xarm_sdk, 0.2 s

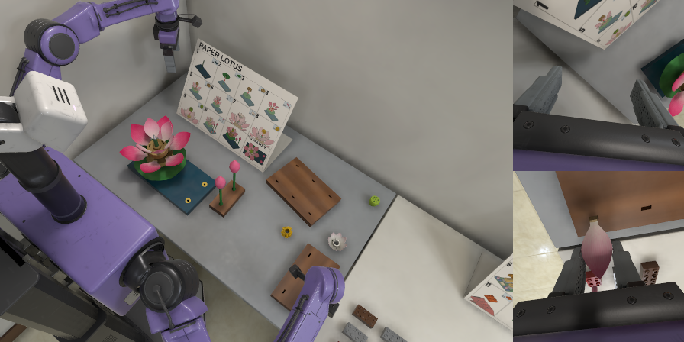R 283 -539 69, -1 -16 -99, 100 -1 0, 38. L 620 276 258, 0 0 -100, -80 -59 0, 94. Base. Camera -4 -458 1085, 46 26 -85, 59 -80 7
right.set_servo_cartesian([282.9, -538.8, 69.0, -179.8, 9.0, 89.6])
right.set_gripper_position(341)
left.set_servo_cartesian([619.6, 275.8, 258.2, 179.8, 0.2, -53.6])
left.set_gripper_position(850)
base.move(0.0, 0.0, 0.0)

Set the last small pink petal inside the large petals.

right.set_servo_cartesian([287.0, -531.4, 104.8, -179.8, 9.0, 91.6])
right.set_gripper_position(336)
left.set_servo_cartesian([619.6, 275.9, 258.2, 179.8, 0.2, -53.6])
base.move(-0.1, 0.0, 0.0)
